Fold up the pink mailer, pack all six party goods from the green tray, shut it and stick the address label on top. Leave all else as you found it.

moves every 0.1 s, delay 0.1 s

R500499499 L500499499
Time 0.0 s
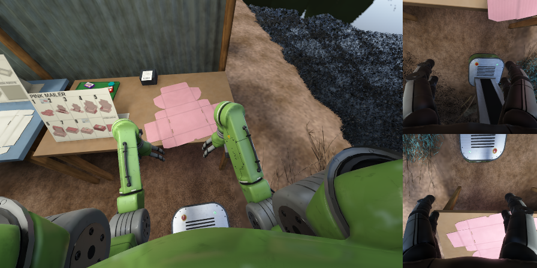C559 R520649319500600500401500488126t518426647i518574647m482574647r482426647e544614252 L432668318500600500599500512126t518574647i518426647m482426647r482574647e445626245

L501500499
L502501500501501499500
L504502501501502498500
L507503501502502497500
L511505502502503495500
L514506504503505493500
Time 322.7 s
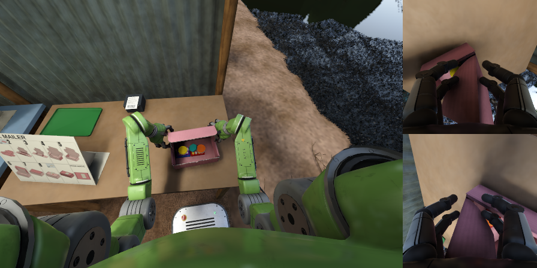C559 R517672358466585541539552424044t518470647i518530647m482530647r482471647e544641259 L454665345524592530519465592044t518530647i518470647m482471647r482529647e445637255

R501489491494501499500m500498500 L501506495504500501500
R501486488493500499500r500500499 L501505496503500501500
R501487485493500499500r500498500 L500504497503500500500
R501489485493500499500 L500504496503500500500r500498500
R501495487m500496499 L501504496m500500499r500497500
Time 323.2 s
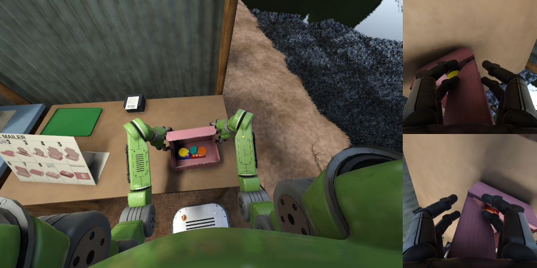C559 R518667353468589532539543419044t518470647i518530647m482531647r482472646e544640261 L454667343524590535519460590044t518530647i518470647m482471647r482532647e445639250

R501501490r500499500 L501504497502500501500
R501506492502500501500 L501506497504500501500
R500508494505500501500m500496499 L501508496506500501500m500499500r500497500
R500508495506500501500m500496499 L501509495506500501500
R500507495506500501500m500496499 L500508495506500501500
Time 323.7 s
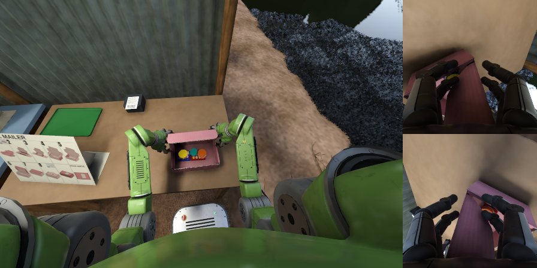C559 R519670349468588534539545420044t518470647i518530647m482531647r482470647e544640256 L454670342523588541520455587044t518530647i518470647m482470646r482531647e446640244

R500505496 L500506496504499500500
R500503498502501500500m500496499 Lr500496499
L500501499501500500500m500499501
Rm500497500 L500501499
Lr500496499
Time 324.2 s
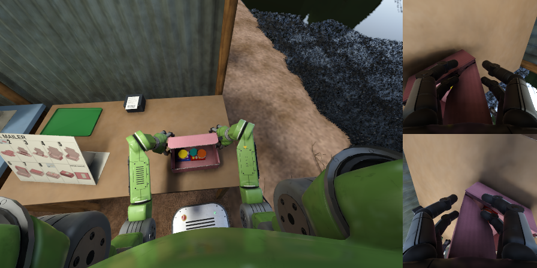C559 R519671348467587538539549422044t518470647i518530647m482529646r482469647e544641252 L454672341523586545520450584044t518530647i518470647m482470646r482531647e446641240

Rm500498500
Rr500502500
R500501500496498503500 L500503500496502496500m500501500r500495499
R500504502490496506500m500499500 L499505501492505492500
R501506504486495509500e500497518 L498506503489506488500e493506531
R502507504485495510500r500502500 L498507503488506487500
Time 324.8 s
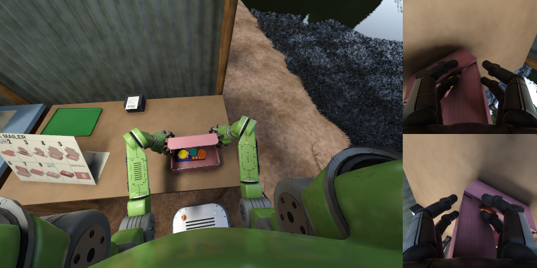C559 R519672349461587529539544419044t518470647i518530647m482529646r482470647e544641256 L454673342531587538520455587044t518530647i518470647m482470647r482530646e446641244

R503509503485496509500 L499507502488505488500r500495500
R504509503486496507500 L499509501488504490500
R503509500490498505500m500500501r500501500 L499508500491503493500
R502507499 L499506499
R501505498m500501500
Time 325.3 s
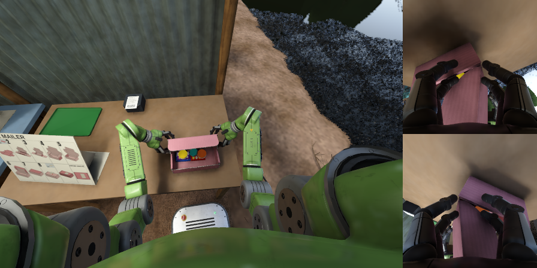C559 R520676349448585507539531413044t518470647i518530647m482529647r482468647e546638269 L454676342549585518520469593044t518530647i518470647m482470646r482531647e442640257

R501504498 L500504498
R500505499r500505499
Rm500503501 Lm500499501r500493499
Rr500507499 Lm500498501r500492499
Rm500504501
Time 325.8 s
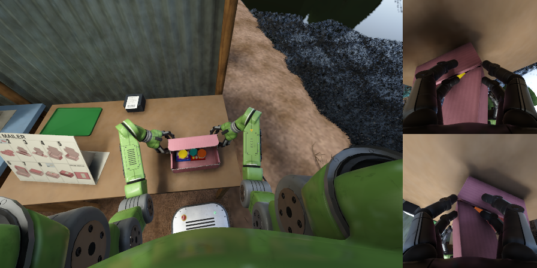C559 R520677350448585507538531413044t518470647i518530647m482528646r482467647e546639270 L454676342550585518520469593044t518530647i518470647m482472646r482532647e442641258

Rt500501500i500499500m500502501r500503499 Lt500499500i500501500m500500501r500495499
R501504498t500505500i500495500m500497501r500501500 L500504498500499502500t500495500i500505500m500504501r500498500
R502505496501500498500 L500504496501499504500r500499500
R502505495502500497500t500505500i500495500m500497501r500500501 L500505495501499505500t500495500i500505500m500504501r500499500
R502506496502501496500t500501499i500498499m500499500r500504499 L500505495501499505500t500497499i500505499m500504499r500492499
R502505497t500507497i500488496m500491497r500517497 L500505497501499504500t500489496i500516494m500515495r500477495
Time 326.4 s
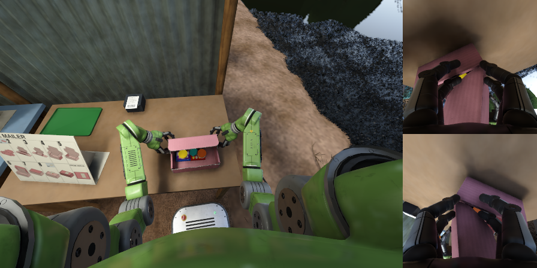C559 R520677349449586508539531413033t518476646i518525647m482523646r482462647e546639269 L454677341546587519520469593033t518524647i518475647m482477646r482537647e442641257

Rt500516494i500476491m500479492r500532492e499508497 Lt500481492i500528488m500526489r500463489e502510496
Rt500523491i500468485m500469486r500543485 Lt500480491i500529486m500529486r500458485
R500501499t500516493i500478489m500477489r500531488 Lt500510504i500486505m500492503r500504502e501507499
Rt500486506i500519508m500513505r500494504 Lt500514506i500480508m500487505r500508505e501508500
Ri500521509m500516506r500491506 Li500481507m500484505r500510506e499507500
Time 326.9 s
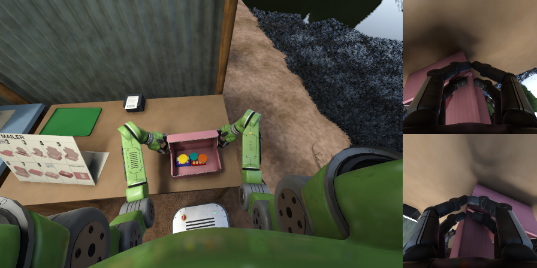C559 R521679347451587508539530413000t518491641i518502638m482511642r482485642e546641267 L454678340544588520520469593009t518515644i518490642m482487643r482518644e443642254

Rm500517506r500489506 Lm500485505r500502502
Rm500516505r500495502 Li500497501m500485505r500499500
Rm500516504r500500499 Lm500485504
Rm500517504 L500502498m500484504
R506501497499501499500m500518504 L494500495499498500500m500484504
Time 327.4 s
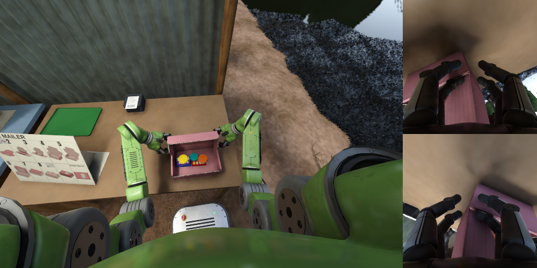C559 R521678348451587509539531413030t518477647i518523647m482518645r482476647e546641268 L453677340544588520520469593029t518523646i518477646m482482645r482523647e443642255

R516498495498504499500m500518505 L485498491498495500500m500483504
R522499492496508498500m500518504 L481499486496491501500m500483504
R522502488495512497500m500512502 L484502483494487500500m500492501
R516507485494514496500m500494499 L490508481492485500500m500507499
R508514482493513497500m500489498 L497515480492486500500m500511498
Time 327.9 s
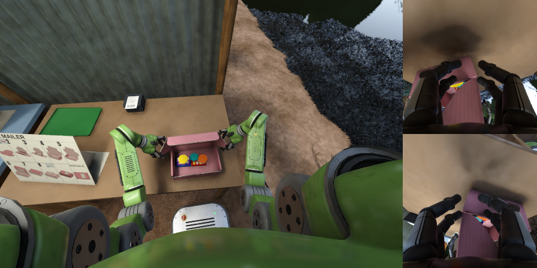C559 R529678344454588509528524407030t518477647i518523647m482536649r482477647e547641265 L447678334542589520506476597030t518523646i518477646m482465649r482523647e442642251

R500517482493511498500m500488497 L503518482493488500500m500510498
R496517484494509498500 L508518484494490500500
R493513488497506498500m500497499 L510513490496493500500
R491507492499503499500 L512508495
R492503495 L509503498
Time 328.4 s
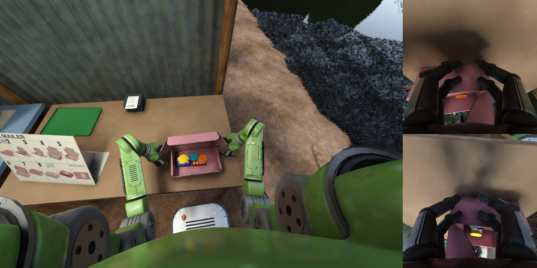C559 R528685337459591508513514402030t518477647i518523647m482523646r482477647e545643257 L449686327538591518488486598030t518523646i518477646m482476647r482523647e445644244

R496501499 L504501499
R496501508r500501500 L502500508
R494500520 L500500520
R493500528r500500501 L499500529
R492500530 L498500532
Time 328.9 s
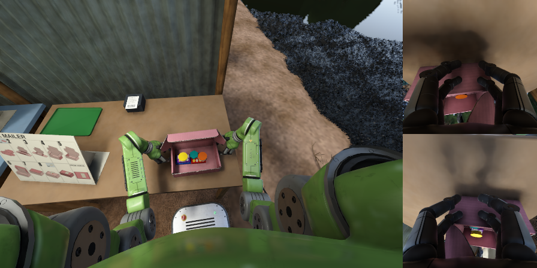C559 R527686343459591508512514402030t518477647i518523647m482524646r482478646e545643261 L449686333538591518488486598030t518523646i518477646m482476647r482523646e444643247

R492500530 L498500532m500501500
R492500530m500498501 L499499531
R493499529 L499499530m500502500
R493499529r500498501 L499498530r500502501
R492499530 L499498531m500502500
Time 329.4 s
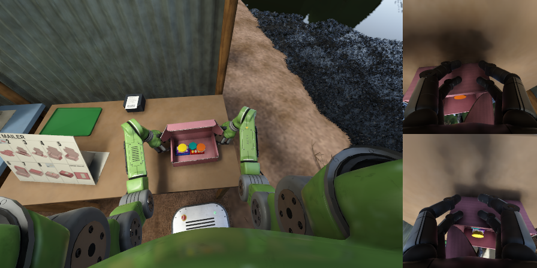C559 R525686358459591508513514402030t518477647i518523647m482523647r482478647e546640275 L447686348538591517488486598030t518523646i518477646m482476647r482522646e441641261

R492499530m500499500 L500499530r500502501
R494499520 L501498522
R495499508r500498501
Rr500498500 Lr500502500
Rm500500499
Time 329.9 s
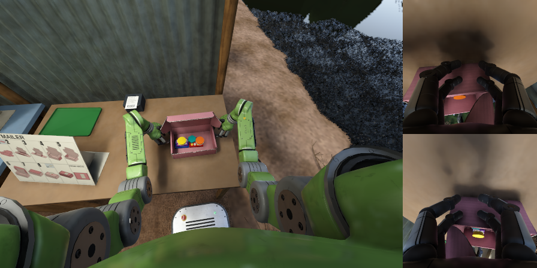C559 R524686368460591508512514402030t518477647i518523647m482522647r482478647e546636285 L446686358537591517488486598030t518523646i518477646m482478647r482523647e439637272

Rr500498500
hold
Rm500501500
R497499499t500499500i500501500m500503501r500497501 L503499500t500502500i500499500m500498500r500503501
R508497500t500493500i500507500m500509501r500491501 L492497498t500507500i500493500m500491500r500509501
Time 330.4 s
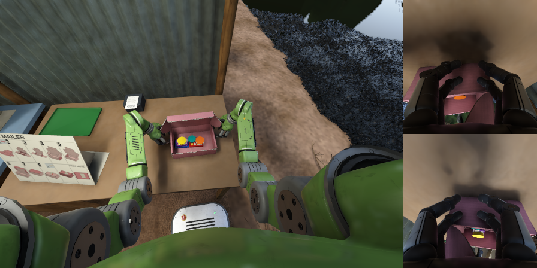C559 R524686368460591508512514402030t518477647i518523647m482522646r482477646e546636286 L446686358537591518488486598030t518523646i518477646m482478646r482523646e439637272

R524494502m500511501r500489501 L476494495m500489500r500511501
R531481503502496498500m500508500r500492500 L469481494502504503500m500493500r500508500e489498504
R526464503505491495500m500502500r500499500 L474464495503508506500m500498500r500501499e492497506
R515451503507488493500 L484451499505511508500r500498499e495494511
R507447503507488493500r500503500 L492446502505512509500m500501500
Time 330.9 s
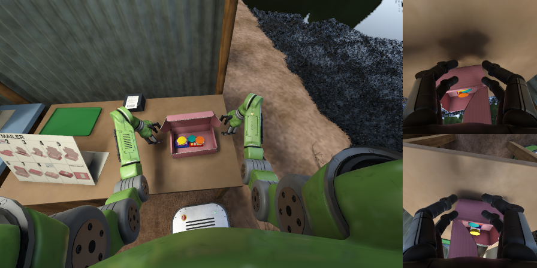C559 R534676369462592509521518404044t518470647i518530647m482531647r482468647e549634288 L435676357534592518496482598043t518530646i518470646m482469646r482532647e436636273

R497447505506488493500m500499500 L501447505504512509500
R490447506506489494500 L509447509504511508500
R483455504505491495500 L516456509503509506500
R480468500503494497500 L521468506502506504500
R484483498 L516482502
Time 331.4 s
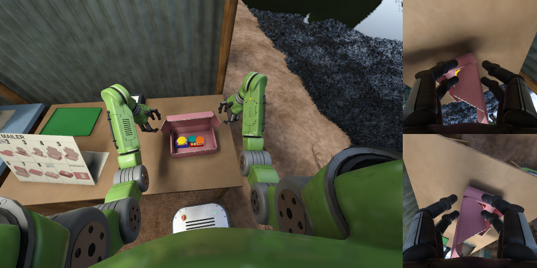C559 R531651372470595513539525412044t518470647i518530647m482530647r482470647e547627294 L438652360525595520516475596043t518530646i518470646m482470647r482531646e437629280

R492493498 L507492500
R498498498500500500500
hold
Re500496499 Le500494498
R496501498498500500500 L504501499498500500500
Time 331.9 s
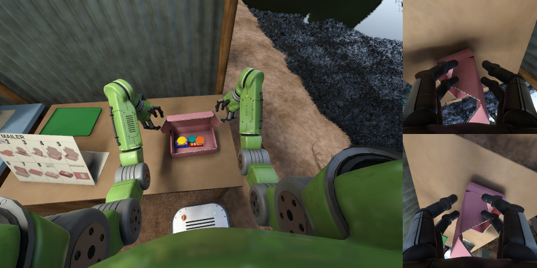C559 R528649372471595513541525412044t518470647i518530647m482530647r482470647e545625295 L441649361525595520518475595043t518530646i518470646m482470647r482531646e438628282

R491503497497500500500 L510503500497500500500
R488504496497500499500 L514504499497500500500
R487501494 L515501497
R486500493 L516500496
R485500492 L516500497
